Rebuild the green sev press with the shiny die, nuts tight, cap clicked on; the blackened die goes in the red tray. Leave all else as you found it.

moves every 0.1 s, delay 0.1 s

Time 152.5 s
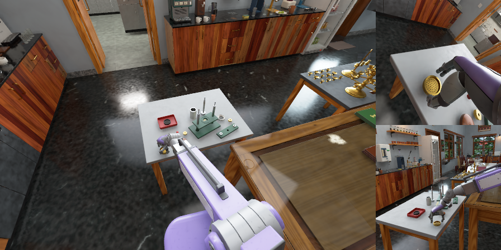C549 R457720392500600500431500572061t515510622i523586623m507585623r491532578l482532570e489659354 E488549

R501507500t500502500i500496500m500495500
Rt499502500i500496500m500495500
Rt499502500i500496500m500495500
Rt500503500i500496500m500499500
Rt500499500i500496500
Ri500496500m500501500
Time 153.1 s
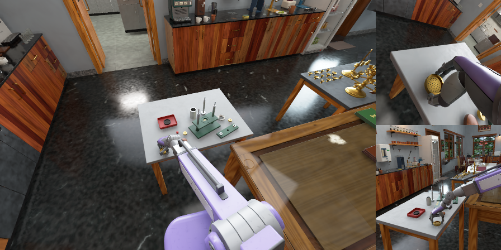C549 R457723392500600500431500572053t515511622i524579623m506579623r491532578l482532570e489662354 E488549

Rt500504500i500499500m500497500
Rt500511499i500498500m500495499r500499497l501500498
Rt501516498i500496500m500492499r500499496l502499496
Ri499494500r500499496
Ri499493499m500492498r500499496l502499496
Rr500499496l501499496
Rr500499496l501499496
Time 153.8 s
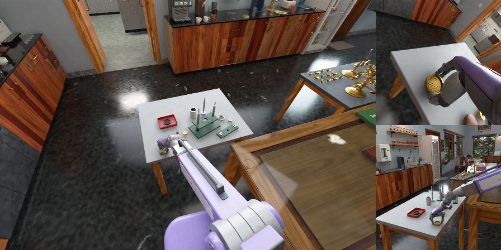C549 R457723392500600500431500572050t515514622i523579623m507578623r491530573l483531564e489662354 E488549

R501495500r500499496l501500496
R501486500r500499496l501500497
R504473502r500499496l501500497
R509460506t501514497r500499496
R516452511500501500500
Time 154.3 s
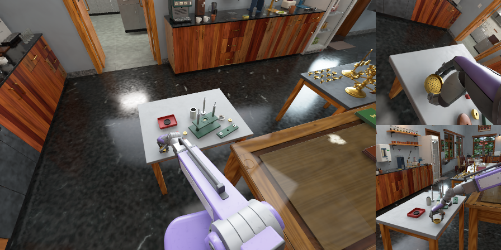C549 R458716393500600500431500572050t515513622i523578623m507578623r492529569l484530559e490658354 E488549

R523450516500502500500i500494500r500500496l500501499
R529451519500502500500
R532455522500502500500
R534458524500502500500t500513498i499493500r500500497
R535460525500503500500
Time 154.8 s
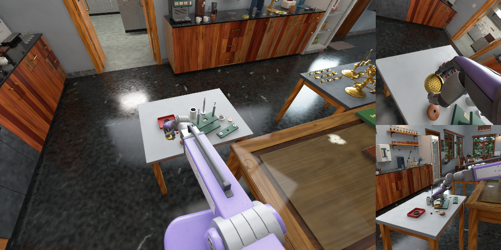C549 R470692402500600500433500574049t516514622i524579623m507578623r492529566l483531557e499638360 E488549

R537462526500503500500
R538464527500503500500
R539466528500502500500
R541468529500503500500
R542470530500503499500
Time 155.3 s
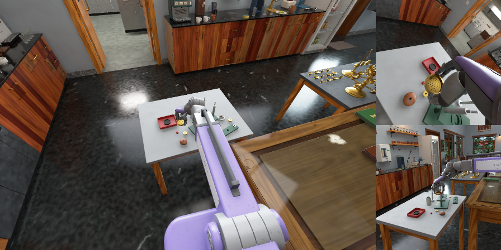C549 R489673416500600499436500577050t515514622i524579623m507578623r492528565l483531557e513623371 E488549

R543473530500503499500
R544476531500503500500
R545480531500503500500
R546486532501503500500
R547495533501503500500
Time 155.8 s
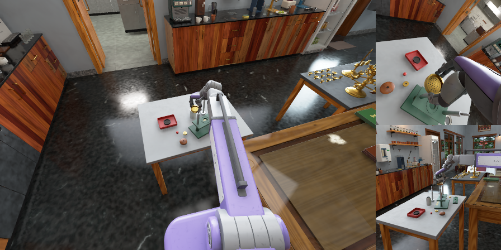C549 R512662432500600499440501580050t515514622i524579623m507578623r492528565l483531557e530613385 E488549

R544508531501503499500
R537525525500503499500
R525541516
R513551508
R504555502
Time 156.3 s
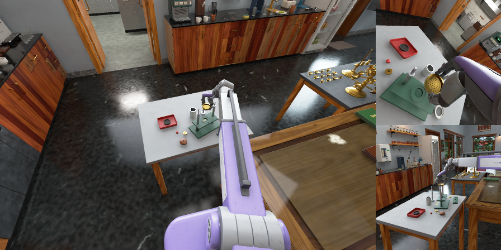C549 R530673445500600499444501583050t515514622i524579623m507578623r492528565l483531557e546619399 E488549

R501554499
R500547498
R500536499
R500521499
R500508499
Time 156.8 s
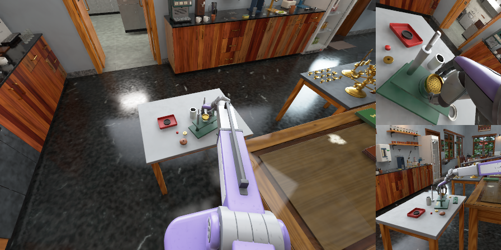C549 R530698445500600499444501583050t515514622i524579623m507578623r492528565l483531557e547643400 E488549

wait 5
R501499499
hold
hold
hold
R500500499
R500502498
R500504498
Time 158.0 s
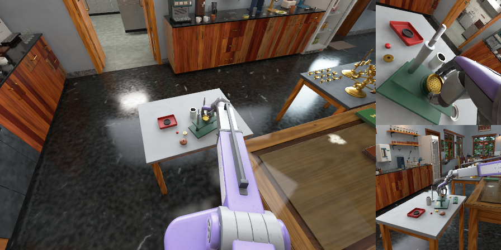C549 R530699445500600499444501583050t515514622i524579623m507578623r492528565l483531557e546643400 E488549

R501504499
R501504500
R501503500
R500499499
hold
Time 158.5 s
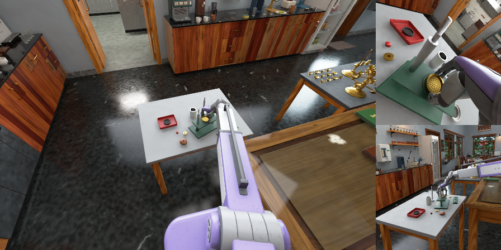C549 R530701445500600500444501583049t515514622i524579623m507578623r492528565l483531557e547646400 E488549

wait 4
Rt500513498
Rt500506500i500497500m500497500r500500499l501500500
R500500499t500499500i500501500m500501500r500500501l501500500
Rr499500500l500500501
Ri500501500r500500499l500500501
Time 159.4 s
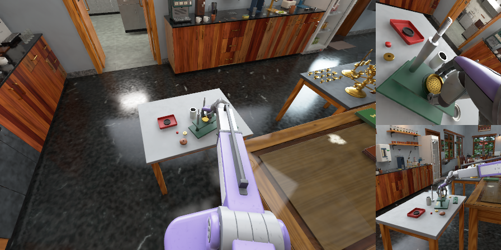C549 R530701445500600499444501583051t515512622i524579623m507578623r492528565l484531556e546645399 E488549

Rt500499500i500501500m500501500r500500499
Ri500502500m500502500
Rt500495500i500506500m500507500r500500501l500500501
Rt500494500i500508500m500509500r500501505l500500506
Rm500507500r500501505l500500505
Rt500498500l500501509
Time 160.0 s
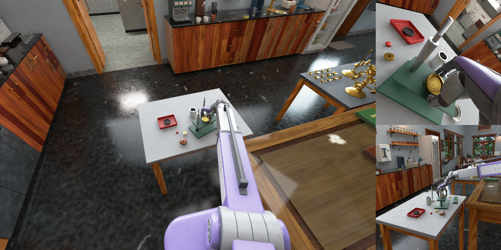C549 R530701445500600499444501583063t515508622i524586623m507586623r492529567l483531558e546646399 E488549

Rr499501503l500500505
Rr499501503l500500503
Rt500501500r499501503l500501502
Rr500501503l500501502
R500500499r500501503l500501502
R500493499t500499500i500501500m500501500r500501503l500501502
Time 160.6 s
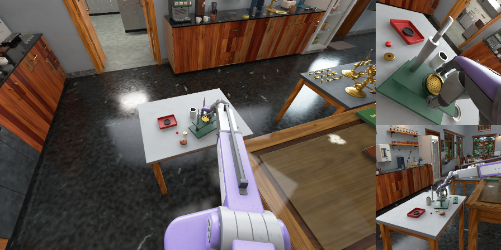C549 R530701445500600499444501583067t515507622i524589623m507589623r491531576l482532567e546646399 E488549

R500481499l500501504
R501466499r500500501
R501453499l500500502
R505446502500501500500l500500501
R511447507
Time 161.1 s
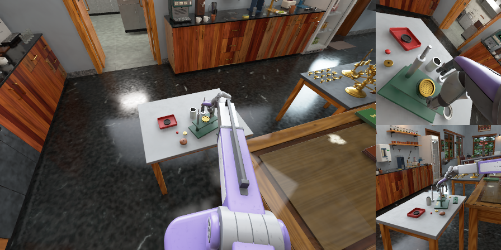C549 R530686444501600499444501583069t515506622i524589623m507590623r491532578l482532570e546635399 E488549

R523460515
R537478524
R545499529
R547515530
R543529527501500500500
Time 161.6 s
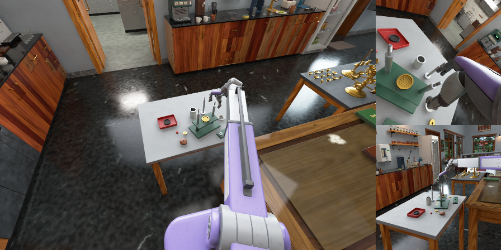C549 R546675455500600499444501583069t515505622i524589623m507590623r491531578l482532570e558622408 E488549

R538538525
R531545520
R526550516
R519554511
R512555507
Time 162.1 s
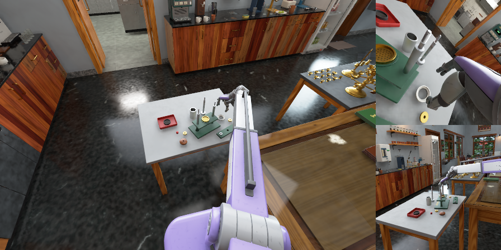C549 R563697466500600500444500583069t515505622i524589623m507590623r491531578l482532570e574640420 E488549

R507550504
R503538501
R501523499
R499509499
hold
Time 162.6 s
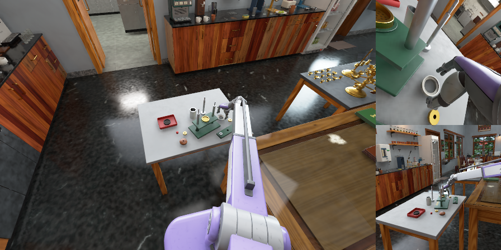C549 R565717468500600500444500583069t515505622i524589623m507590623r491531578l482532570e578660423 E488549

R500499499
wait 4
R499504499500500501500t500502500m500498500
R499510500t500505500i500497500m500495500
R499514500
R500512499i500495500m500495500
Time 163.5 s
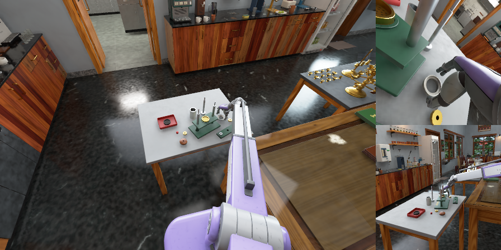C549 R565719468499600500444500583066t515507622i524589623m507588623r491531578l482532570e578663423 E488549

R500507499t500502500i500495500m500495500
Ri500494500m500495500
Rt500502500i500494500m500495500
R500499499i500495500m499500500
Rt500500499i500499500m499500500
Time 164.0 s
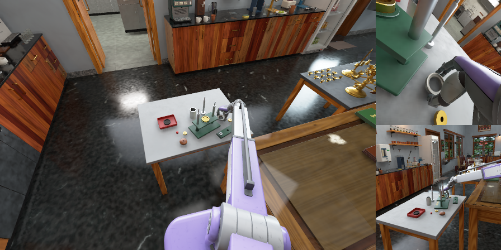C549 R565723468499600500444500583056t515510622i524581623m507581623r491531578l482532570e578666424 E488549

Rt500508499i500497500m500497499r500499498l501500500
Rt501515498i499494500m500492499r500499496l501499496
Rt501520497i499491499m500490498
Rt501518497i499490499r500499496l502499496
R500499499t501518497i499488499m500489498r500499496l502500496
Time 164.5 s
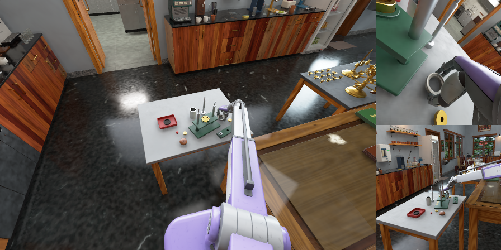C549 R565723468499600500444500583052t515513622i524580623m506580623r492531576l482532567e578666424 E488549

Rr500499496l501500496
R500494499r500499496l501499496
R500487499r500499496l500499496
R500475499t501519496r500499496l500500496
R500462499r500499496
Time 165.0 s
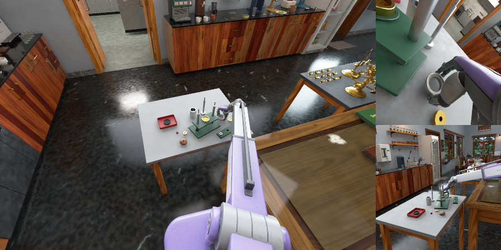C549 R565721468500600500445500583052t515512622i524579623m506579623r492529571l484530561e577664423 E488549

R500451499r500499496l500501498
R500445499r500500496
R500442499
R500442499
R497442498r500500497
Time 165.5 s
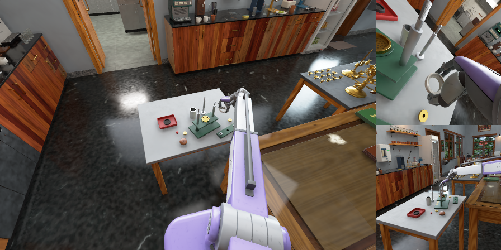C549 R565698468500600500445500583052t515513622i524580623m506579623r492528566l483531557e577643423 E488549

R492443494
R484448488
R476453483
R469459478
R464466474
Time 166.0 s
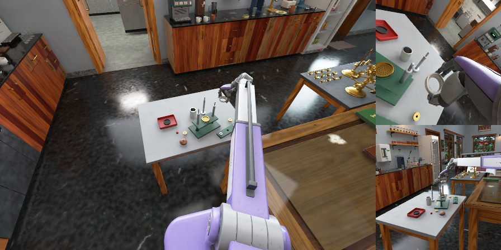C549 R559670464500600500444500583052t515513622i524580623m506579623r492528564l483531557e572620418 E488549

R460477471
R457488469
R458505470
R463523474
R473539480
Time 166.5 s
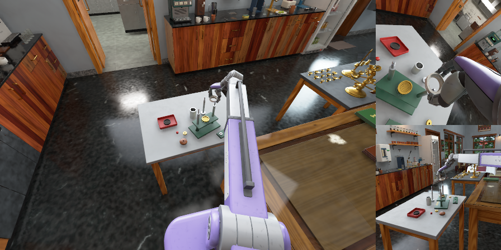C549 R538661450500600500445500583052t515513622i524580623m506579623r492528564l483531557e554612404 E488549

R483549487
R491552493
R497553497
R500545499
R501535499
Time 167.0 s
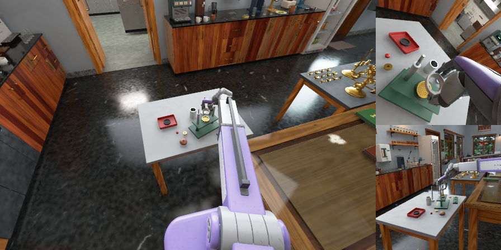C549 R530685444500600500444500583052t515513622i524580623m506579623r492528564l483531557e546632398 E488549

R501520499
R500509499
R500501499
hold
hold
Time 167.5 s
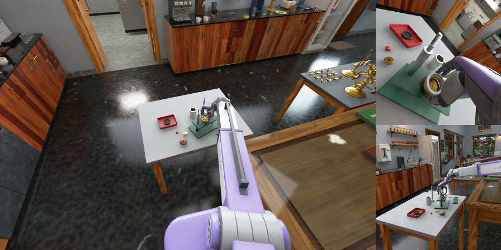C549 R530696444500600500444500583052t515513622i524580623m506579623r492528564l483531557e546641398 E488549

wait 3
R501500499
R501502500500500499500
R501504500
R500505500500500499500
R500506500
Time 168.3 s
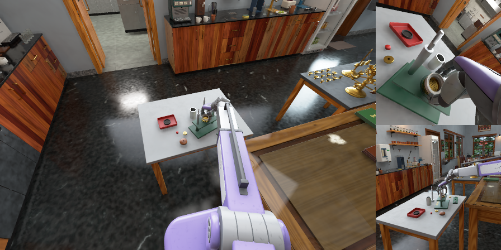C549 R530697444500600500444500583052t515513622i524580623m506579623r492528564l483531557e546642399 E488549

R500505499
R501503499
R501501499
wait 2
Rt501511499i499493500m500494499r500500499
R500500499t500502500i500499500m500499500r500500499
Rt500499500i500501500m500501500r499500500l500500499
Rr499500500l500500499
